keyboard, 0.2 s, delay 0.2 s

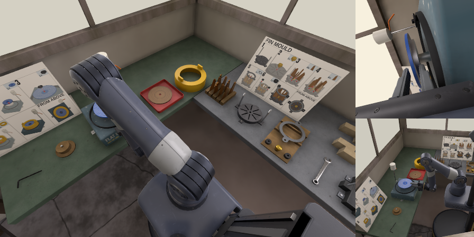R -299 595 436, -65 0 76, 0 100 0, 22. Base. Camera 714, 0 82 57, 100 0 0

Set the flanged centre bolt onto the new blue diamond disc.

> d2 s2
